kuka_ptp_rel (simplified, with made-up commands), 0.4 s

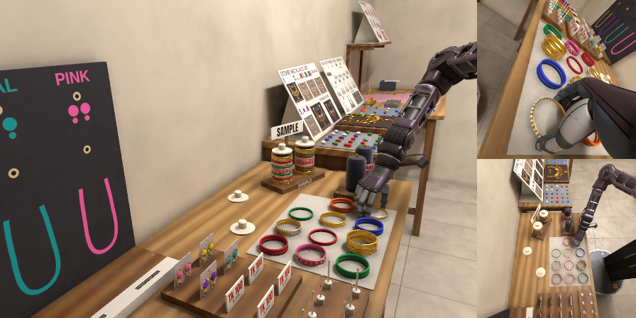R joints 67 73 -117 116 50 -14 8, 342 -214 12, 1 0 -100, 57 82 0, 63, tips 12 3 105, 18 77 106, 3 80 105, -10 73 102, -23 75 91. Torso joints 673. Base. Camera 388 688 454, 33 -89 -32, -94 -34 -4

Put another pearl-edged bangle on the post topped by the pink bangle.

PTP_REL {A1 15.42, A2 8.25, A3 -4.53, A4 7.25, A5 21.97, A6 -7.90, A7 -18.62}
GRIP(46.0)
SET_thumb({thumb_x 0.8, thumb_y 1.0, thumb_z -0.7})
SET_index({index_x -0.3, index_y -1.1, index_z -0.3})
SET_middle({middle_x 0.0, middle_y -1.0, middle_z -0.5})
SET_little({little_x 0.0, little_y -1.1, little_z 0.0})
